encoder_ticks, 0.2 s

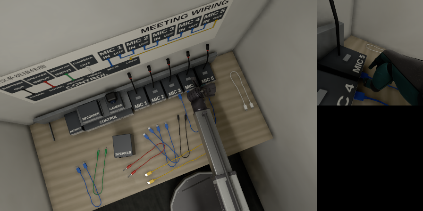R joints 11 77 292 -42 -68 111, 836 -267 61, 29 -8 -95, -23 -97 2, 13, tips 15 25 122, 15 72 123, 7 35 83, -8 30 75, -18 31 67. Torso joints 699. Base. Camera 626 146 1404, 17 -7 -98, -42 -91 0
2169,2925,292,1567,1274,3315,13,15,25,122,15,72,123,7,35,83,-8,30,75,-18,31,67,699,0,0,2048

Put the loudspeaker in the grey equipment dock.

2168,2925,290,1566,1273,3315,13,15,25,122,15,70,123,7,36,86,-8,31,77,-18,32,68,699,0,0,2048
